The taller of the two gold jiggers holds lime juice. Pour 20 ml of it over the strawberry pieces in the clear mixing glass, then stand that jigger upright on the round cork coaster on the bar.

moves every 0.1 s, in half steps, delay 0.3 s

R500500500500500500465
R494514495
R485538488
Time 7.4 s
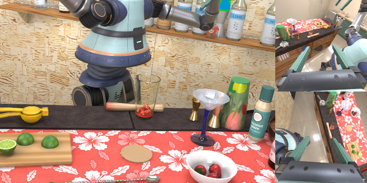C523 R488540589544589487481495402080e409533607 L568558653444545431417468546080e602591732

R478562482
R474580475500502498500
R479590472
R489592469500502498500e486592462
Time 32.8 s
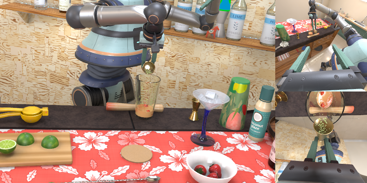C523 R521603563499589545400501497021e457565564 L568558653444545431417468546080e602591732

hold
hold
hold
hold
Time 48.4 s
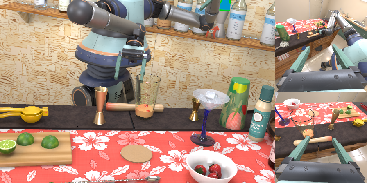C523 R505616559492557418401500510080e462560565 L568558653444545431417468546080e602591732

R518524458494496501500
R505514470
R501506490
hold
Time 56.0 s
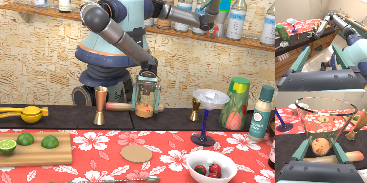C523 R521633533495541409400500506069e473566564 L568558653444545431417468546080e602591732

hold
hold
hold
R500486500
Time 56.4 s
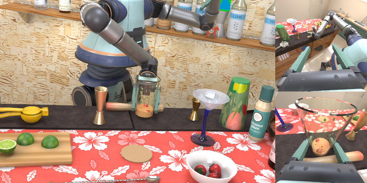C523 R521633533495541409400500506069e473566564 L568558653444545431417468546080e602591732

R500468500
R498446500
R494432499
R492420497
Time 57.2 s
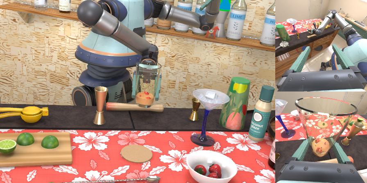C523 R520619533495541409400500506069e465560565 L568558653444545431417468546080e602591732

R451430483499496514500e423514508
R444444482500496522500e431520511
R442454482499496528500e439530510
R442466482499496530500
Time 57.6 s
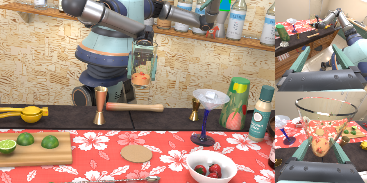C523 R515603532496541409400498503069e450555567 L568558653444545431417468546080e602591732

R442474482499498530500
R441480484497498530500e455538511
R443486484497498530500e457546512
R441492484499498532500e458546514
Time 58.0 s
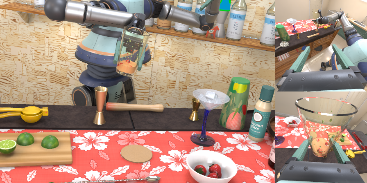C523 R501592527491540409402478500069e436562569 L568558653444545431417468546080e602591732

R441496484499498532500
R439500484499498530500
R441504484499498530500
R442508482499498530500e457536530 Le500500498
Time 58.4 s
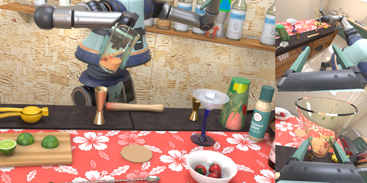C523 R488589523484537408410457498069e427571572 L568558653444545431417468546080e602591732

R443512484497498530500e457524532
R455510489498498522500e465502527
R471506493499498514500e476482518
R481504494499500510500e485474511
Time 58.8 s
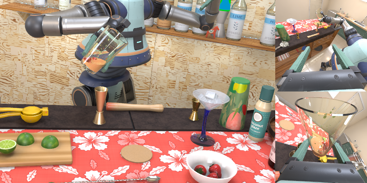C523 R476590519478532408422437496069e417580577 L568558653444545431417468546080e602591732

R482504494499500510500e487472511
R480506496499500508500e486466515
R480506496499500510500e491462511
R481508494499498512500e493458511
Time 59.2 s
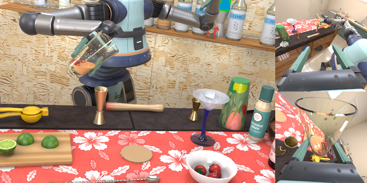C523 R468593517475528407431427496069e412578582 L568558653444545431417468546080e602591732

R479510494499498510500e499444512
R477512494499498510500e505438511
R479514494499498512500e509442507
R481514494499498512500e518438504
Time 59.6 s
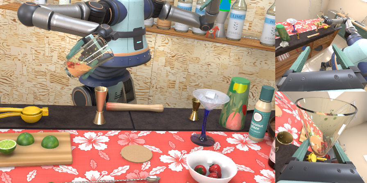C523 R464595516474526407436423496069e409570584 L568558653444545431417468546080e602591732

R481520494499500512500e530428497
R481526494501500512500e547430491
R481530494501500512500e558432486
R482530496501498510500e562444484
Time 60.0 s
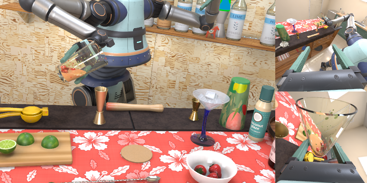C523 R458599514472523407444417496069e411557586 L568558653444545431417468546080e602591732

R486528497499498508500e560460482
R492518499500500504500e541478488
hold
hold
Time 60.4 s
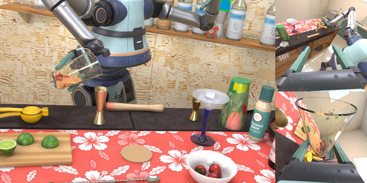C523 R454604513470520407451413497069e423543583 L568558653444545431417468546080e602591732

R498498502
hold
hold
hold
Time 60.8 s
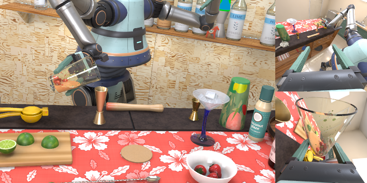C523 R452608512470519406453412497069e428540581 L568558653444545431417468546080e602591732

R498498502
hold
hold
hold
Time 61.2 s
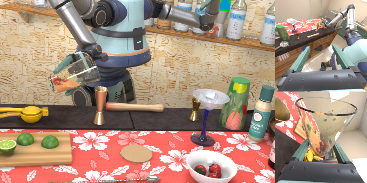C523 R452608513470519406453412497069e428540581 L568558653444545431417468546080e602591732

hold
hold
hold
hold
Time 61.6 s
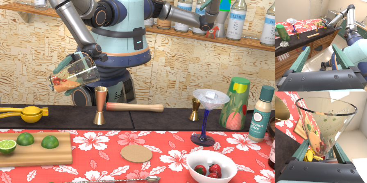C523 R452608513470519407453412497069e428540582 L568558653444545431417468546080e602591732

hold
hold
hold
hold
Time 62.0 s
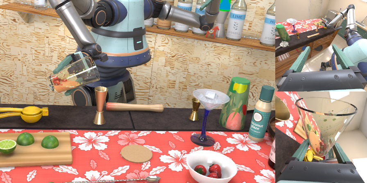C523 R452608513470519407453412497069e428540582 L568558653444545431417468546080e602591732

hold
hold
hold
hold
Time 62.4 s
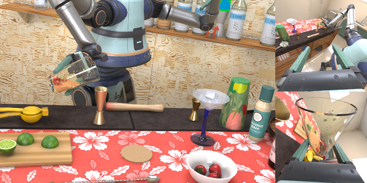C523 R452608513470519407453412497069e428540582 L568558653444545431417468546080e602591732

hold
hold
hold
hold
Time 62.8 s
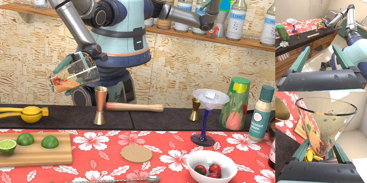C523 R452608513470519407453412497069e428540582 L568558653444545431417468546080e602591732

hold
hold
hold
hold
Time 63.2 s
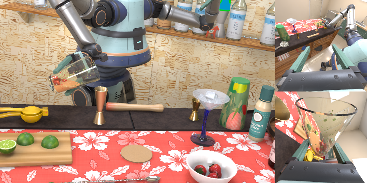C523 R452608513470519407453412497069e428540582 L568558653444545431417468546080e602591732

hold
hold
R502498502500500504500
R502496502499500506500
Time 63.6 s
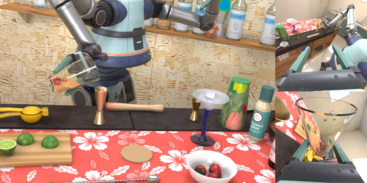C523 R452608513470519407453412497069e428540582 L568558653444545431417468546080e602591732

R500496500499500506500
R500496500499500508500
R502496502499500508500e513498493
R502498502499500508500e513498493
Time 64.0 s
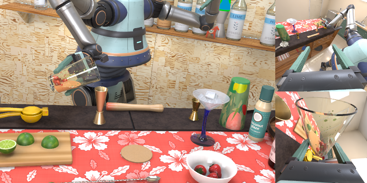C523 R452608513470518406455411497069e429540581 L568558653444545431417468546080e602591732

R500496502499500510500e511500495
R500498502499500510500e509500495
R502496500499500508500
R502496500499500508500
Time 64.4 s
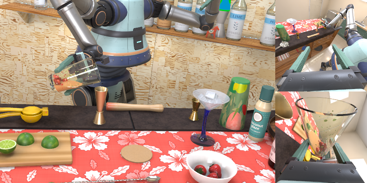C523 R452607513468516406461408497069e431540580 L568558653444545431417468546080e602591732

R502496502499500510500
R502498502499500508500
R502498502499500506500
R502496502499500506500
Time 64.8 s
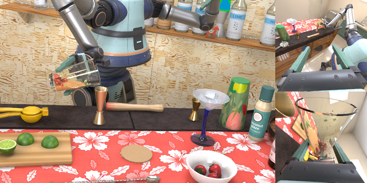C523 R452607513467513406468405498069e432541579 L568558653444545431417468546080e602591732

R502496502499500506500
R502498502500500504500
R502498500500500502500
R500498500500500502500e508496499
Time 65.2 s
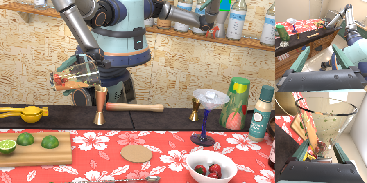C523 R453607513467511406473404498069e433541578 L568558653444545431417468546080e602591732

hold
hold
hold
R502496502
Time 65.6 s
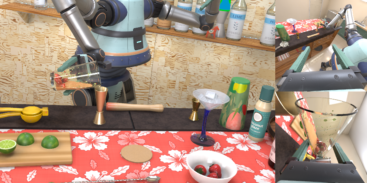C523 R453607513466510406476403498069e434541577 L568558653444545431417468546080e602591732

R502496502500500502500
R502496500e508494501
R502496500500500502500e516490500
R504496500e520488500
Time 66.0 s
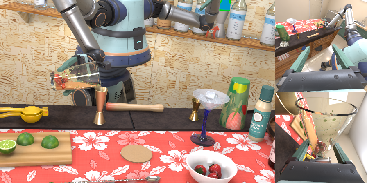C523 R453607513466510406476403498069e435541577 L568558653444545431417468546080e602591732

R504496500500498502500e518490500
R502496500e512492501
R502496502500500502500
R502496502
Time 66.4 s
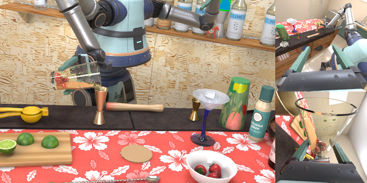C523 R453606513466509406478403498069e438540577 L568558653444545431417468546080e602591732

R502496502500500502500e516494500
R502496500e524488500
R504498500500500502500e522492498
Re512496499
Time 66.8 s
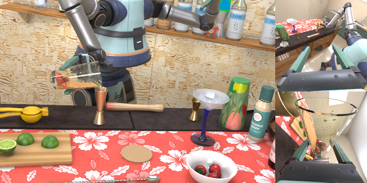C523 R454606513466509406479402498069e439539577 L568558653444545431417468546080e602591732

hold
R500496500
hold
hold
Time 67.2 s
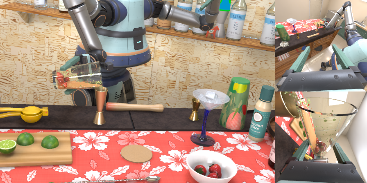C523 R454605513466508406481402499069e444537577 L568558653444545431417468546080e602591732

R500498502
hold
hold
hold
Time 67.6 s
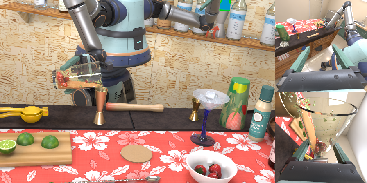C523 R454605513466508406481402499069e444537577 L568558653444545431417468546080e602591732

hold
hold
R502498500
hold
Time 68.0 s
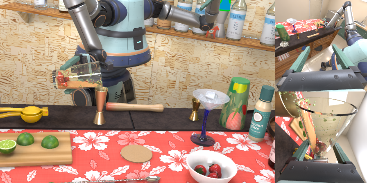C523 R454605513466508406481402499069e444537577 L568558653444545431417468546080e602591732

hold
hold
hold
hold
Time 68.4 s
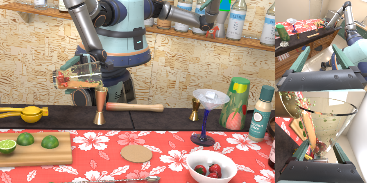C523 R454605513466508406481402499069e444537577 L568558653444545431417468546080e602591732

hold
hold
hold
hold
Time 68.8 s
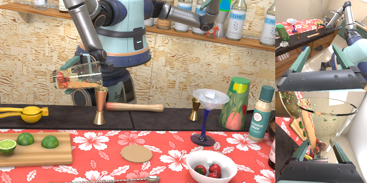C523 R454605513466508406481402499069e444537577 L568558653444545431417468546080e602591732

hold
hold
hold
hold
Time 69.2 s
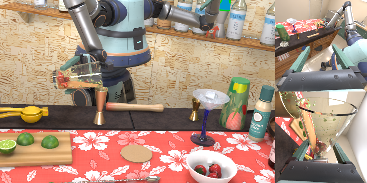C523 R454605513466508406481402499069e444537577 L568558653444545431417468546080e602591732

hold
hold
hold
hold
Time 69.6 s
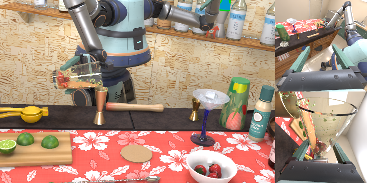C523 R454605513466508406481402499069e444537577 L568558653444545431417468546080e602591732

hold
hold
hold
hold
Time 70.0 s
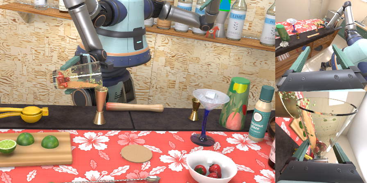C523 R454605513466508406481402499069e444537577 L568558653444545431417468546080e602591732

hold
hold
hold
hold
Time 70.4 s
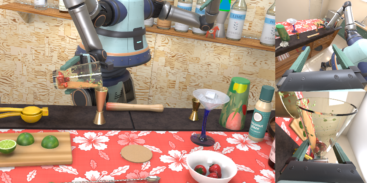C523 R454605513466508406481402499069e444537577 L568558653444545431417468546080e602591732

hold
R498498500500500502500
hold
hold
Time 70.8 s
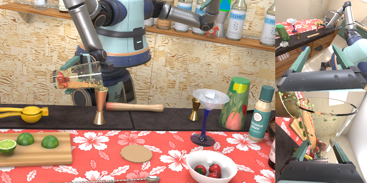C523 R454605513466508406481402499069e444537577 L568558653444545431417468546080e602591732

hold
hold
hold
R500498502500500496500
